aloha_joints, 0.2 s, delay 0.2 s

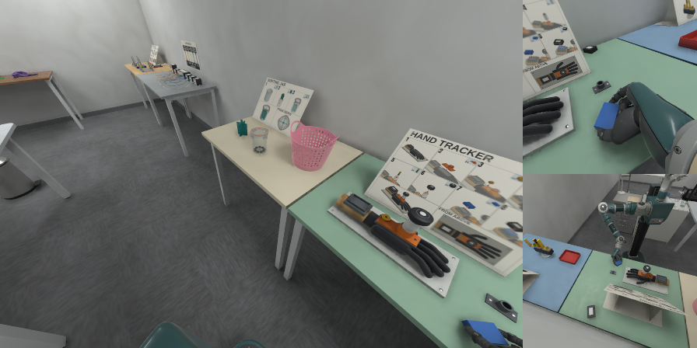R joints 80 95 -123 126 -13 -48 170, 444 -382 799, 66 33 -67, 45 -89 0, 35, tips 15 12 124, 15 82 126, 6 44 66, -9 40 59, -21 39 53. Torso joints 618. Base. Camera 124 38 1347, 65 39 -66, 51 -86 0
[1.397, 1.654, -2.149, 2.191, -0.223, -0.836, 2.973, 0.37, 0.015, 0.012, 0.124, 0.015, 0.082, 0.126, 0.006, 0.044, 0.066, -0.009, 0.040, 0.059, -0.021, 0.039, 0.053, 0.618, 0.000, 0.000, 0.000]

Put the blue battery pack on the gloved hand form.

[1.426, 1.769, -1.985, 2.294, 0.021, -0.820, 2.722, 0.22, 0.016, 0.031, 0.122, 0.016, 0.064, 0.124, 0.006, 0.045, 0.063, -0.010, 0.042, 0.056, -0.021, 0.040, 0.052, 0.618, 0.000, 0.000, 0.000]
